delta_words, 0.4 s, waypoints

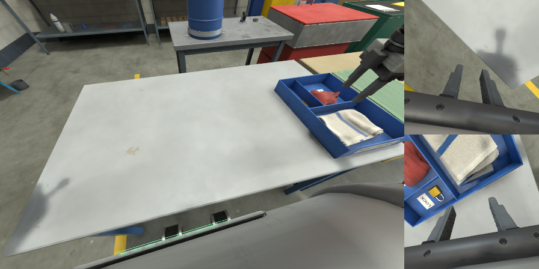R 468 257 355, 2 100 5, -11 5 -99, 58. L -516 304 118, -20 97 13, 64 24 -73, 31. Base. Head -14 54. Camera 453, 0 81 59, 100 0 0

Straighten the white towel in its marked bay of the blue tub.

R right 32 down 42 near 25 cw 29 tipleft 2 close 5 L right 0 B500500500
